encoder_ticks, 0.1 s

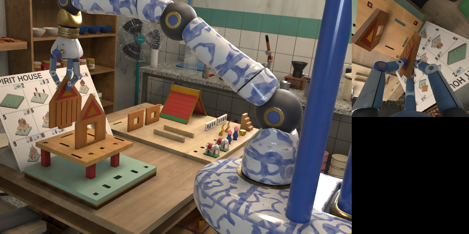R joints -7 50 9 42 -8 82 13, 683 114 266, 11 0 -99, 99 0 11, 1, tips 0 -15 146, 4 3 146, -6 3 145. Torso joints 592. Base. Camera -197 899 555, 50 -81 -30, -84 -54 8
1963,2620,2149,2523,1954,2985,2200,1,0,-15,146,4,3,146,-6,3,145,592,0,0,2048

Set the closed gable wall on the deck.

1963,2620,2149,2527,1954,2981,2201,35,0,13,128,-29,-16,113,27,-15,114,592,0,-1,2048
